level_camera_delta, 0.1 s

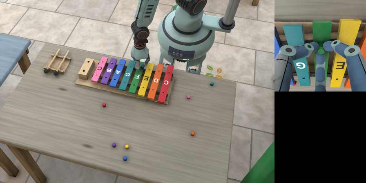R 15 1169 1044, 0 100 0, 71 0 -71, 11, tips 0 -12 145, 12 8 145, -12 8 145. Base. Camera 1235, 0 80 60, 100 0 0

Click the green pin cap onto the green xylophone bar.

R501510500500500500515t500527481i466480470m533480470 B500500500
